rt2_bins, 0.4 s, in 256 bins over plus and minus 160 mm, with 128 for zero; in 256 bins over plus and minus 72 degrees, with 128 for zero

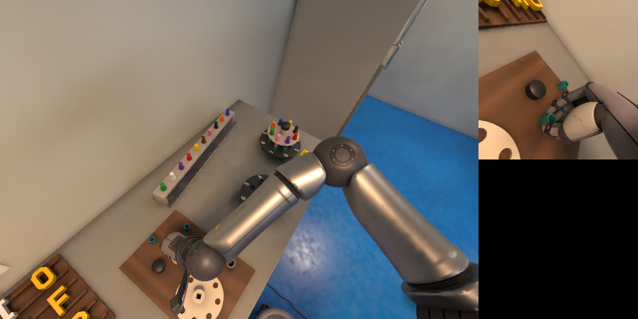R 527 -20 32, 0 0 -100, 100 0 0, 11, tips 12 25 105, 20 49 106, 5 49 106, -8 34 55. Base. Camera 354 31 630, 30 -54 -79, -82 -57 8

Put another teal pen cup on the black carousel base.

0 120 82 152 128 128 112 255 129 133 127 127 126 127 128 125 127 128 128 126 128 128 128
